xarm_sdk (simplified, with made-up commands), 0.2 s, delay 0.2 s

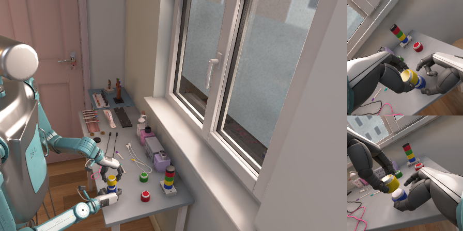R 402 80 32, 16 91 -37, 99 -17 1, 36, tips 15 12 124, 15 82 125, 6 44 74. L 404 104 81, 0 0 -100, -99 -15 0, 37, tips 15 -21 124, 24 -72 126, 6 -72 125. Base. Camera 376 -865 980, 25 84 -49, 97 -23 11
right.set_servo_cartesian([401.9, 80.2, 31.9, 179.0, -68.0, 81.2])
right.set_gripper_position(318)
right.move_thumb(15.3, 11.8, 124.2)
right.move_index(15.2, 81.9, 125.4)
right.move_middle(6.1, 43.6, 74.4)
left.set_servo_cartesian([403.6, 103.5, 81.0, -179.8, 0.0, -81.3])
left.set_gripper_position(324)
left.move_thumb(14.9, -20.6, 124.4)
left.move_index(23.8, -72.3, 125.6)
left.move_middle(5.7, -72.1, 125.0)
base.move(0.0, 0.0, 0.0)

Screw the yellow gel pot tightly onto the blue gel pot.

right.set_servo_cartesian([404.2, 98.7, 14.6, 179.1, -67.9, 81.0])
right.set_gripper_position(320)
right.move_thumb(15.4, 11.7, 124.2)
right.move_index(15.2, 82.1, 125.4)
right.move_middle(6.1, 43.5, 75.2)
left.set_servo_cartesian([403.5, 103.4, 81.1, -179.8, 0.0, -81.3])
left.set_gripper_position(196)
left.move_thumb(17.1, -47.8, 117.2)
left.move_index(22.1, -58.0, 122.4)
left.move_middle(5.5, -58.9, 120.9)
base.move(-0.2, -0.2, 0.0)
